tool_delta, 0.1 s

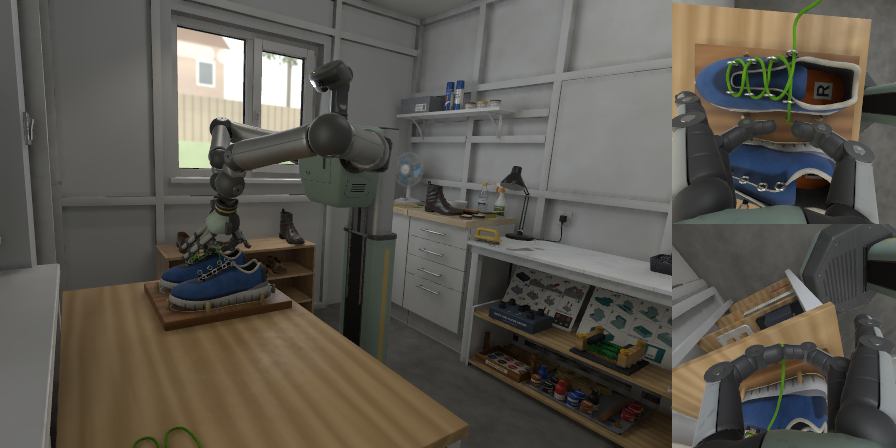R -391 346 1414, 7 99 -10, 97 -5 24, 0, tips 0 -8 129, 23 83 143, 0 3 130, -23 89 140. L -334 299 1153, -24 90 36, 84 1 54, 15, tips 0 17 129, 23 -95 136, 0 -16 130, -23 -100 132. Base. Camera 1216, 1 17 99, 100 -5 0

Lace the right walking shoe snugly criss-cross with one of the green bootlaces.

R490515532499494501500t500514490i500500500m500477481r500501500 L512500474500500500501t500501500i500496496m500499500r500497497 B500500500
